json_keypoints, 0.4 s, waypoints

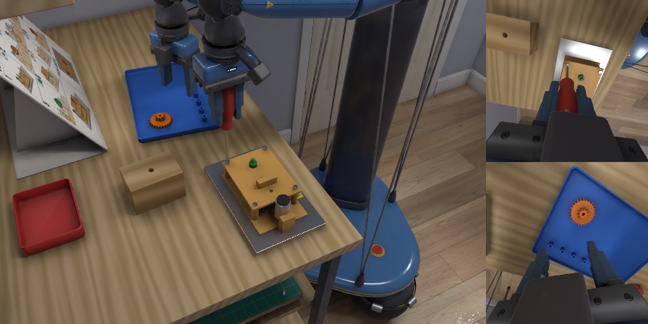R 300 -399 109, 0 0 -100, -24 -97 0, 60. L 448 -230 188, 0 0 -100, -74 67 0, 27. Base. Camera 1045 14 723, -66 -23 -72, -34 94 0
{"right": {"points": [300.1, -399.6, 228.6, 309.5, -360.5, 108.7, 290.5, -438.4, 108.6]}, "left": {"points": [447.0, -229.9, 308.0, 430.1, -214.0, 188.0, 464.9, -245.3, 188.1]}, "base": [0.0, 0.0, 0.000]}

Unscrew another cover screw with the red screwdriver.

{"right": {"points": [299.9, -399.6, 228.7, 309.4, -360.5, 108.7, 290.3, -438.4, 108.6]}, "left": {"points": [447.5, -230.2, 301.2, 443.9, -220.8, 181.2, 451.8, -239.5, 181.2]}, "base": [0.0, -0.1, 0.000]}
